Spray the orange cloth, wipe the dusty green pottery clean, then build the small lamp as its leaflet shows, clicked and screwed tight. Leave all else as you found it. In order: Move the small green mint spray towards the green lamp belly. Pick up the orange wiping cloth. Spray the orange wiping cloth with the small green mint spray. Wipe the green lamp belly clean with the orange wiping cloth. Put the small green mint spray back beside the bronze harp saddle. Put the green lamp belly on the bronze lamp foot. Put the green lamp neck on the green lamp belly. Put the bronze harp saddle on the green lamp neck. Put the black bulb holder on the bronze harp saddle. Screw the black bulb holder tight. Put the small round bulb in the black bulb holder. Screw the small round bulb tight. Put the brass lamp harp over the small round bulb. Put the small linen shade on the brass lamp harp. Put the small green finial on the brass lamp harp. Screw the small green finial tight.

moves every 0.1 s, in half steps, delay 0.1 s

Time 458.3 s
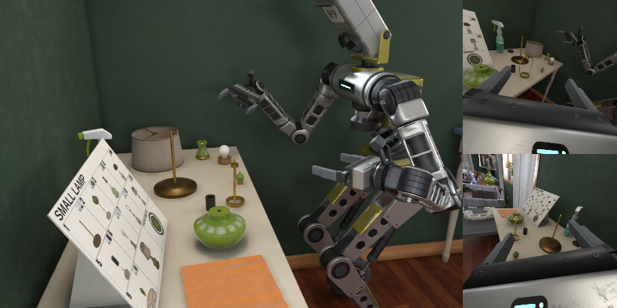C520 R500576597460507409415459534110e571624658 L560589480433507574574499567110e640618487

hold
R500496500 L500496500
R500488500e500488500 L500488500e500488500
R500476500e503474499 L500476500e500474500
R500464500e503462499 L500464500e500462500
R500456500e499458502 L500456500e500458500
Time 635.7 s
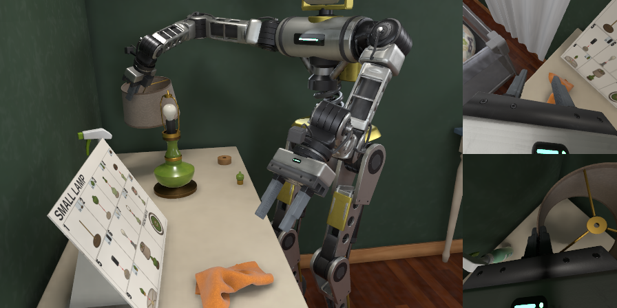C520 R409564585451582530541492591003e467508632 L517586400447573457437500577050e571577483

R535412444508474491500
R539414442507474493500e497458472
R542416441504476493500
R543418440503478492500
R548424436501478491500
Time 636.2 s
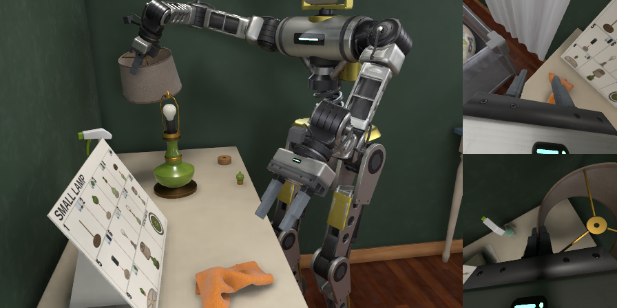C520 R420540569451584523517484597004e467498626 L517586400447573457437500577050e571577484

R552426433500478493500
R555432431496478495500
R559438426492478494500e507460461
R562450421488480497500
R564462418481482499500
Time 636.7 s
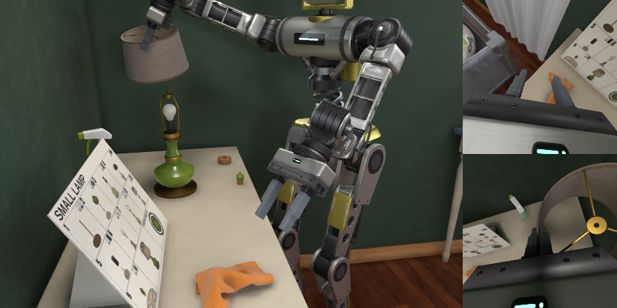C520 R434521551453587510495486599004e467488615 L517586400447573457437500577050e571577484

R564488418473484504500
R558514423468488508500
R538542446474494507500e494512498
R517564471482498505500
R505572489
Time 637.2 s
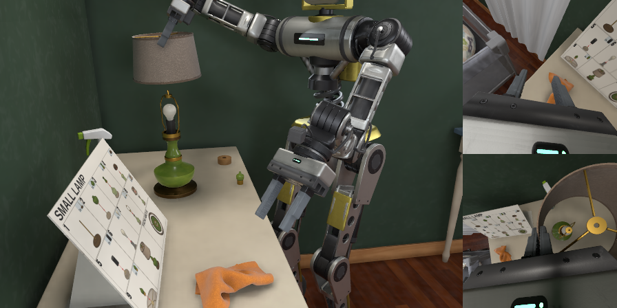C520 R450520531449585484483508598004e467487609 L517586400447573457437500577050e571577484

R502570497497500501500
R500566500
R499568502
R500568500
R502564501
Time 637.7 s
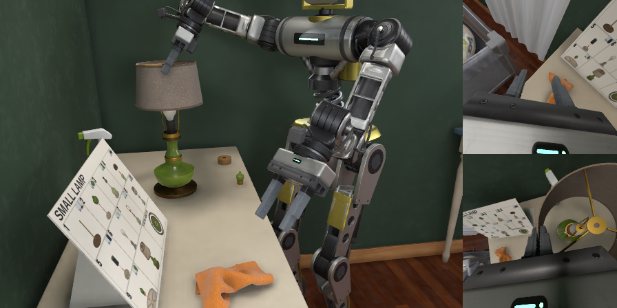C520 R451539529448583480483513598003e464495610 L517586400447573457437500577050e571577484

R502552501e495516497
R500536500e497510498
R500520500e498504499
hold
R502500501
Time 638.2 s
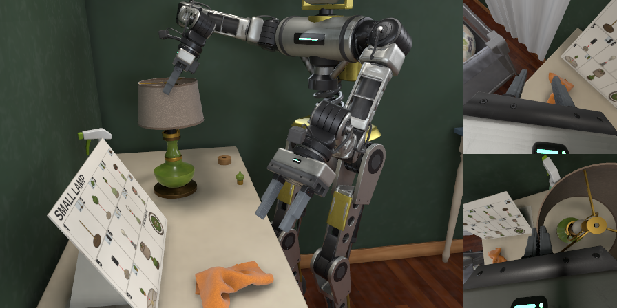C520 R451552529448583480483513598003e463499610 L517586400447573457437500577050e571577484

hold
hold
hold
R498510503
R495520504
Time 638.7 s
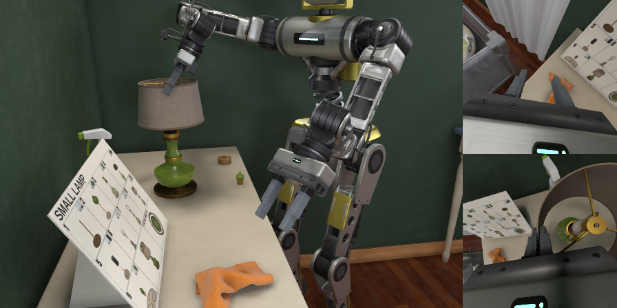C520 R451552529448583480483513598003e463499610 L517586400447573457437500577050e571577484

R498524503
R499520502
R500518500
R500520500
R500520500
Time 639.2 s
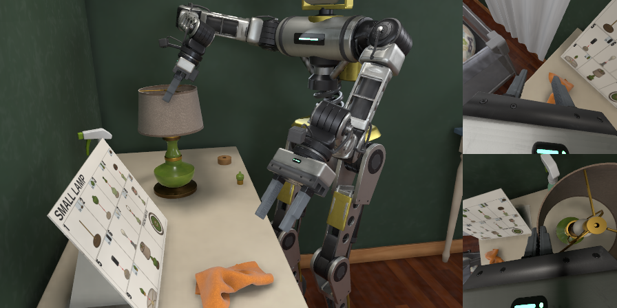C520 R450558529448583480483513598003e462502610 L517586400447573457437500577050e571577484

R500516500
R500508500
hold
hold
R500502500500500500536
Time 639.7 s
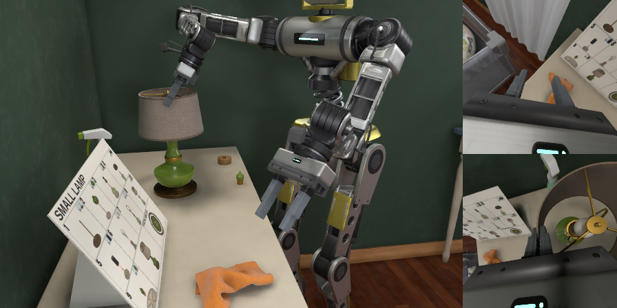C520 R450561529448583481483512598003e462503609 L517586400447573457437500577050e571577484

hold
hold
hold
R508488503
R521468509
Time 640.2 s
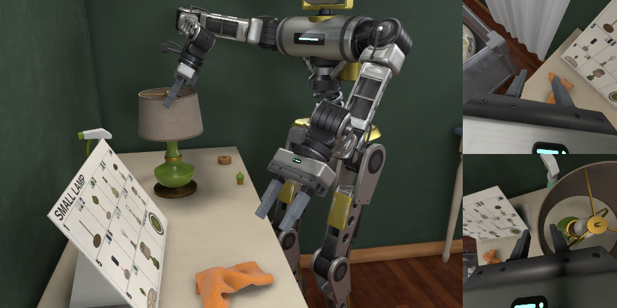C520 R451561530448583481483512598039e462503609 L517586400447573457437500577050e571577484

R534452513506500499514
R548448518514502497500
R565456522523502494500e509456465
R582468528534502489500e511452447
R592490532540502483500
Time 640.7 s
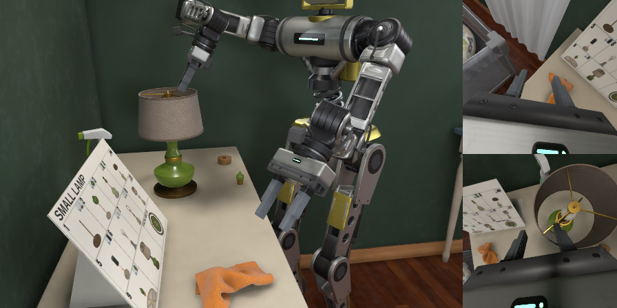C520 R464549535451587492484500599053e463496607 L517586400447573457437500577050e571577484

R597522536540498479500
R590554534536494476500
R579580533525490473500
R564596533515488474500e491542482
R552600530508486477500e487552494
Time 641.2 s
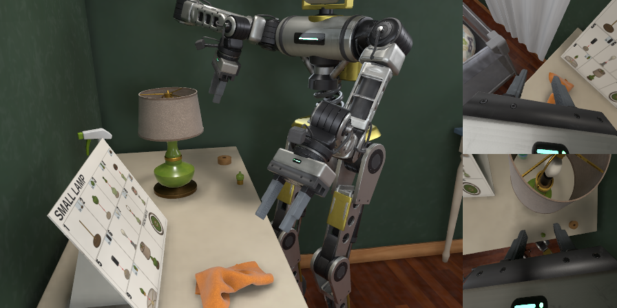C520 R487561544469593517475474593053e463495593 L517586400447574457437500577050e571577484

R543602529503484478500e486560507
R538606530497482479500
R535606531494480479500
R531604533493480481500
R527604535491478482500
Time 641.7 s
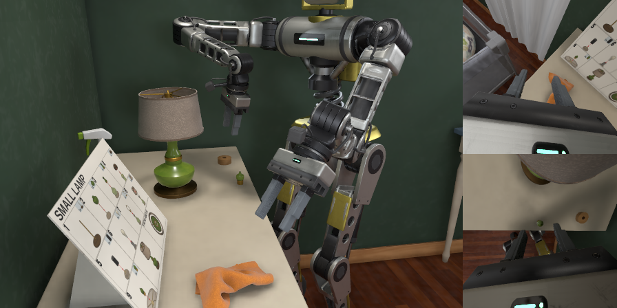C520 R498590552485598514455481587053e460512595 L517586400447573457437500577050e571577484

R524604536488476482500
R523598534487476484500
R519588532486478486500
R512572525491484489500e512544544
R506552513e509538526
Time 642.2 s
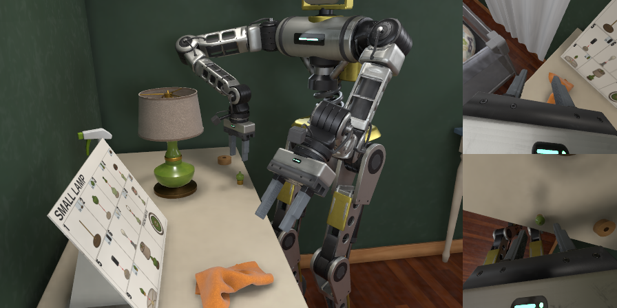C520 R504617562498600502436498577053e461528608 L517586400447573457437500577050e571577484

R501530503498498499500
R500512500
R500504500
hold
hold
hold
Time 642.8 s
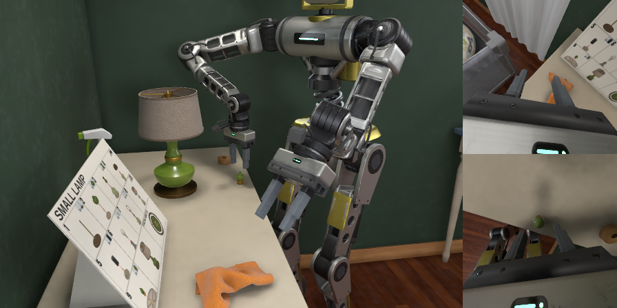C520 R504623563500600501435499576053e463534611 L517586400447573457437500577050e571577484

R501520498498502499500
R502542497
R501552498
R501548498
R501538498
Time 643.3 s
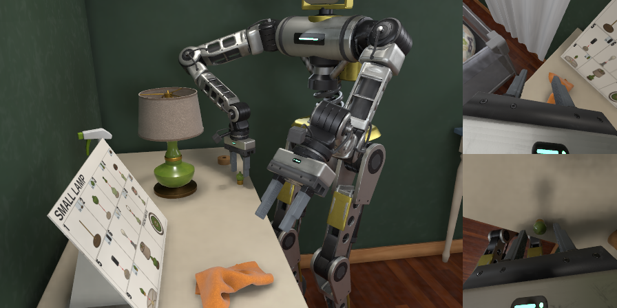C520 R504632562500600500435500576053e463538609 L517586400447573457437500577050e571577484

R500526500
R500512500
hold
R500500500
R500500500500500500467
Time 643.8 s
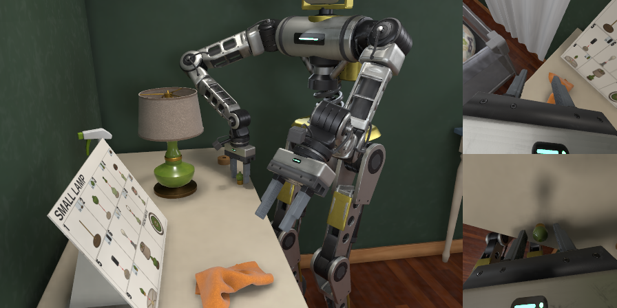C520 R504636562500600500435500576053e464542607 L517586400447573457437500577050e571577484

hold
hold
hold
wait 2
R500472500500500500490
R499442497
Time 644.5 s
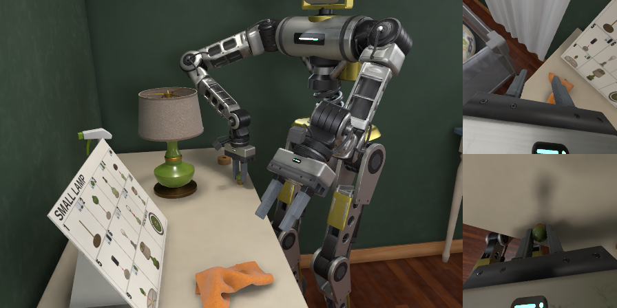C520 R504636562500600500435500576026e464542607 L517586400447573457437500577050e571577484

R501418488503500499500
R502406479507502497500
R499398476509502497500
R498394474509500497500
R496392478508500496500e491434484
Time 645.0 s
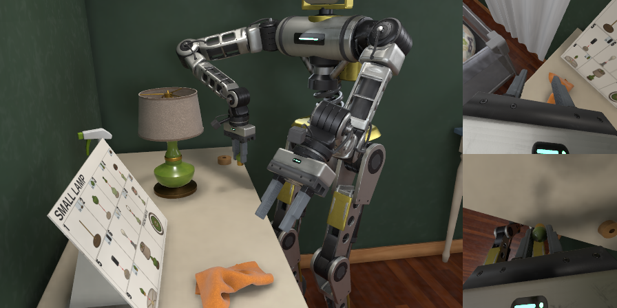C520 R505614558501600503436498577026e461530607 L517586400447573457437500577050e571577484

R490392479508502496500
R483392482508502498500
R478392486508502498500
R472394488507504497500
R465394491507504497500
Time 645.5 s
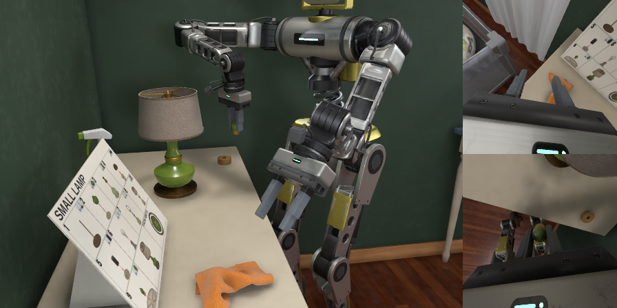C520 R501584553504599510437494577026e460513606 L517586400447573457437500577050e571577484

R456398494506504499500e509448523
R448402499504506501500
R440406503503508499500
R432412508502508501500
R423422511499508502500
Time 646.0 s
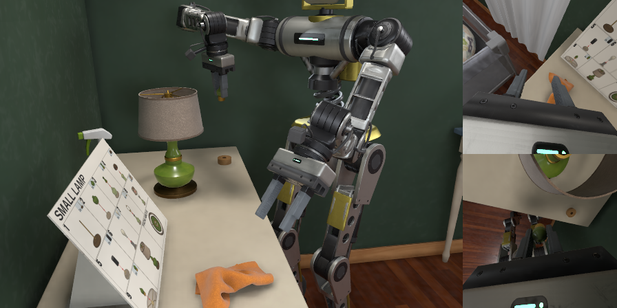C520 R489556552506599514441492580026e463501613 L517586400447573457437500577050e571577484

R416432514498510503500
R405450516493514507500e511492534
R399470514487516508500e512498537
R409502507484518509500
R426530496484516509500
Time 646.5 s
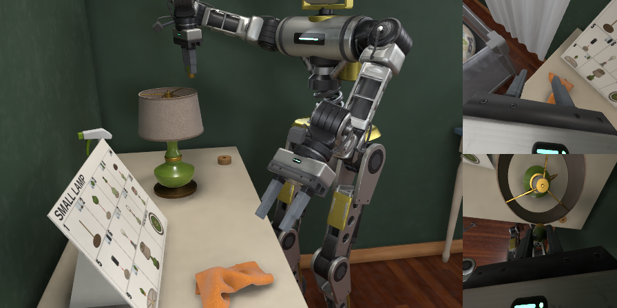C520 R465540556504600508450495587026e466498623 L517586400447573457437500577050e571577484

R452538492491508506500
R476532493496502502500
R490520493
hold
hold
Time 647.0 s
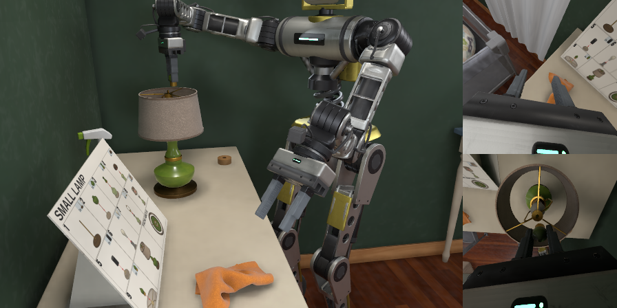C520 R453547554500600500457500590026e465503625 L517586400447573457437500577050e571577484

hold
R490502493
R479504488
R479504488
R485502490
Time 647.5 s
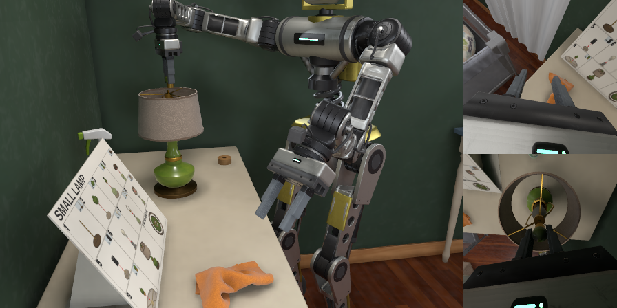C520 R450548553500600500457500590026e465503623 L517586400447573457437500577050e571577484

R492502494
R497506498
R500510500
R499514502
R499516502
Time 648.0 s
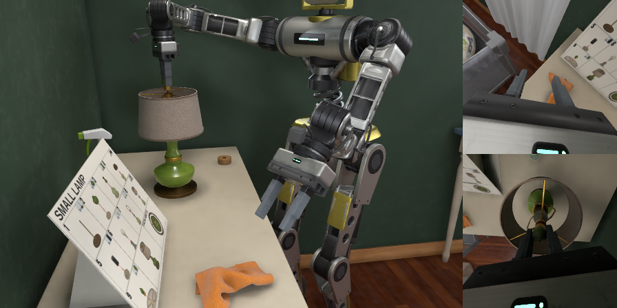C520 R449550552500600500457500590026e464503622 L517586400447573457437500577050e571577484

R500516500
hold
hold
hold
R500504500500544500500
R500504500500588500500e502492501
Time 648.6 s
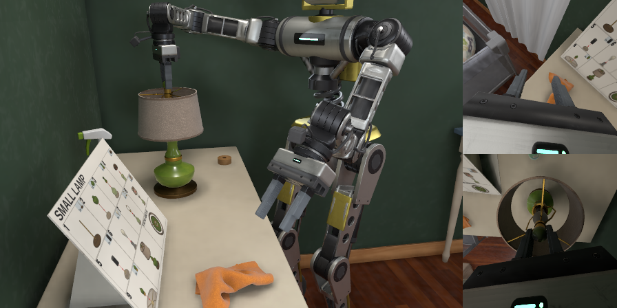C520 R449552552500600500457500590026e464504622 L517586400447573457437500577050e571577484

R500504500500602500500
R498504499500604500500
R498504499500604500500e501494498
R498504499500604500500
R498504499500604500500
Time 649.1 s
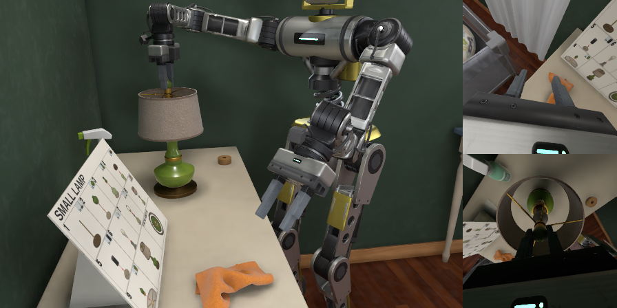C520 R449552552500600500544500590026e464503622 L517586400447573457437500577050e571577484

R498504499500604500500
R498504499500604500500e502492501
R498504499500604500500
R498504499500606500500
R498504499499606502500e502494501
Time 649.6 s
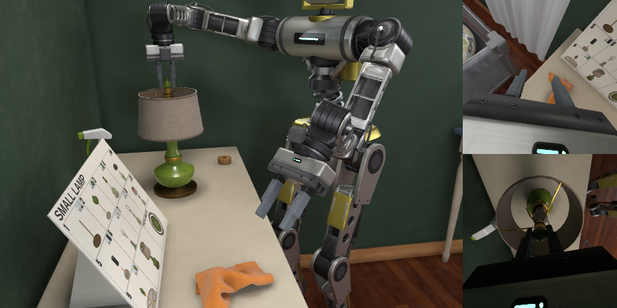C520 R449552552500600500599500514026e465501622 L517586400447573457437500577050e571577484

R498504499499604502500
R498504499500604500500
R498504499500604500500e502496501
R498504499500604500500
R498504499500604500500
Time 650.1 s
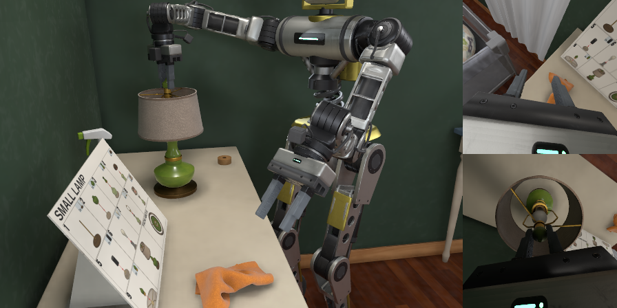C520 R449552552500600500567500426026e465500622 L517586400447573457437500577050e571577484

R498504499499604502500e503490502
R500504500499606502500
R500504500500606500500
R498504499498604499500
R498504499498604499500e503490499
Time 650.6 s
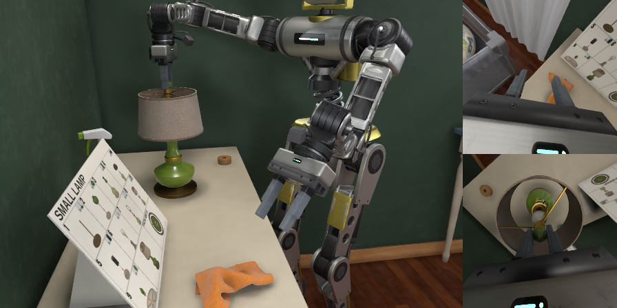C520 R449552552500600500475500403026e465498622 L517586400447573457437500577050e571577484

R498504499500604500500
R498504499500604500500
R500504500499604502500
R500504500499598502500e503492502
R498504499500562500500
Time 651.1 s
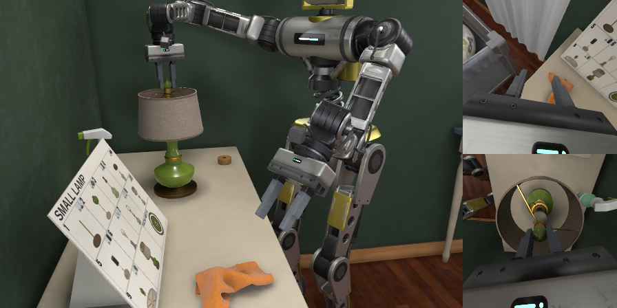C520 R449552552500600500406500466026e466497622 L517586400447573457437500577050e571577484

R497504501500522500500
hold
hold
R500500500
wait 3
R498500499500500500511
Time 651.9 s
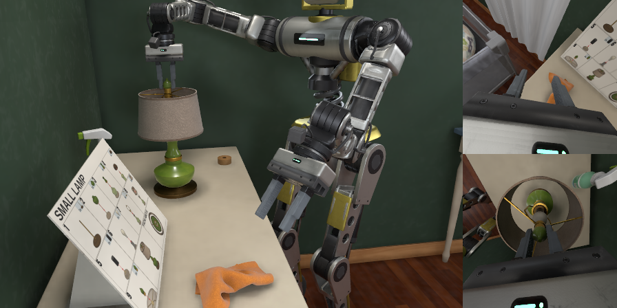C520 R449552552500600500400500492026e466495622 L517586400447573457437500577050e571577484

hold
hold
hold
R502500501500498500500
R502502501500466500500
R500504500500424500500
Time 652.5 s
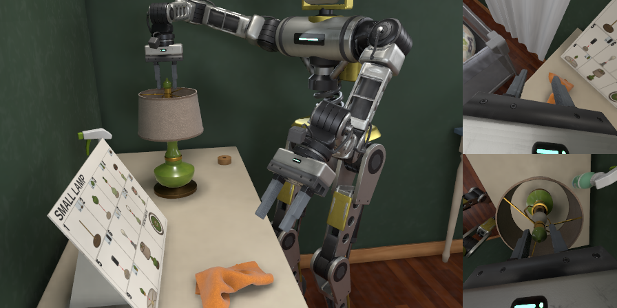C520 R449552552500600500400500491037e466495621 L517586400447573457437500577050e571577484

R500502500500402500500
R500500500500396500500e499504502
R500500500500396500500
R501500498500396500500
R500502500500396500500e499506502
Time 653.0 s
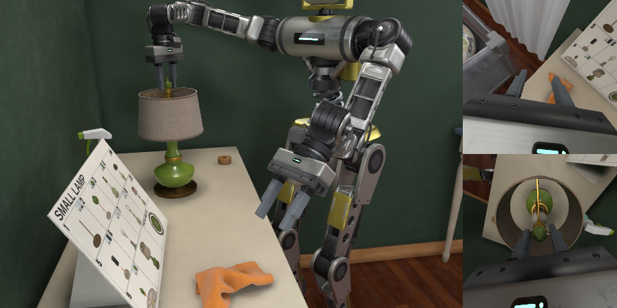C520 R449552552500600500442500419037e466498622 L517586400447573457437500577050e571577484

R500500500500396500500
R500500500500398500500
R500500500500398500500e500502500
R500500500500396500500
R500500500500396500500
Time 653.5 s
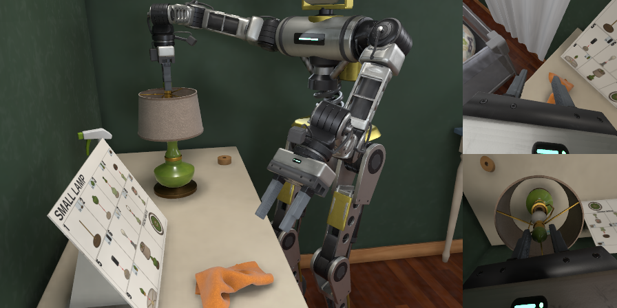C520 R449553552500600500535500406037e465499622 L517586400447573457437500577050e571577484

R500502500501396498500
R500500500500396500500e498504499
R500500500500396500500
R500498500500396500500
R500500500500398500500e500502500
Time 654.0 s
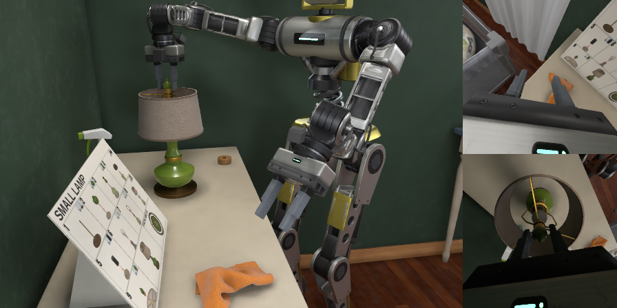C520 R449553552500600500597500478037e465501622 L517586400447573457437500577050e571577484

R500500500500398500500
R500500500500396500500
R500500500500396500500
R499500502500396500500e500500500
R500500500500396500500
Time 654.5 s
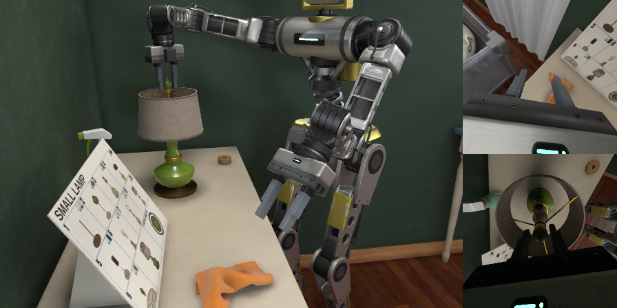C520 R449553552500600500573500568037e464503622 L517586400447573457437500577050e571577484

R500500500499396502500
R500502500500396500500
R500500500500396500500e500500500
R501500498500400500500
R500500500500432500500
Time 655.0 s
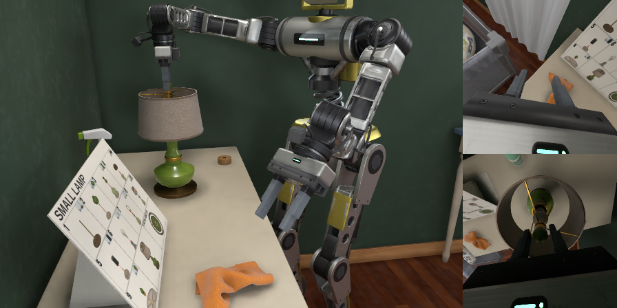C520 R449553552500600500483500599037e464504622 L517586400447573457437500577050e571577484

R500500500500472500500
hold
R500500500500500500485
hold
hold
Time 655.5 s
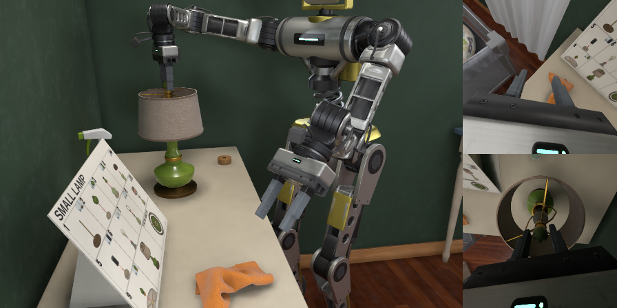C520 R449553552500600500454500589029e464504622 L517586400447573457437500577050e571577484

R500500500500502500493
R500500500500504500500
R500500500500536500500
R500500500500576500500
R501500498500598500500e502492501
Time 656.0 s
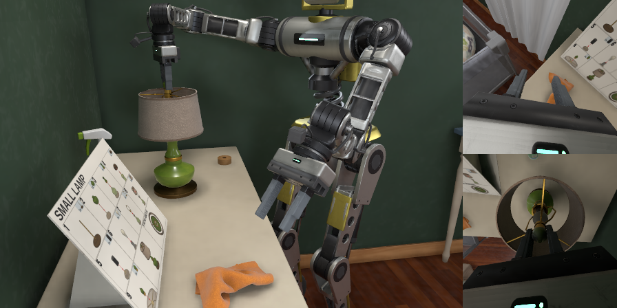C520 R449553552500600500464500593026e464504622 L517586400447573457437500577050e571577484

R501500498500604500500
R501500498500604500500
R501500498500604500500
R501500498500604500500e502492501
R501500498500602500500
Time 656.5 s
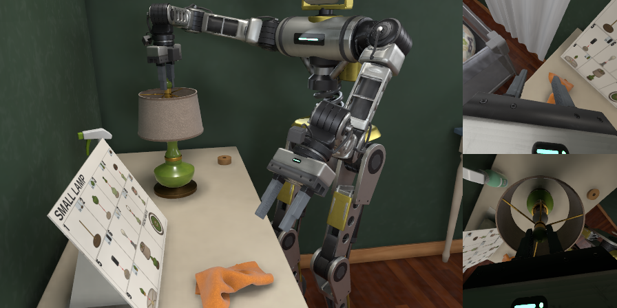C520 R449553552500600500556500583026e464503622 L517586400447573457437500577050e571577484

R499500497500602500500
R499500497500604500500e501494498
R499500497500604500500
R499500497500604500500
R499500497500604500500e502494501
